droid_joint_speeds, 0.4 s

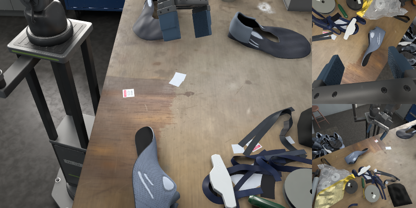R joints 1 10 115 -50 43 -122, 441 -139 349, 33 -53 -78, -49 -80 34, 89. Camera 546 -694 723, -21 66 -72, 96 30 0

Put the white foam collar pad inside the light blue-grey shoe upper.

[0.07, 0.63, -0.20, -0.22, -0.17, 0.64, 0.58]
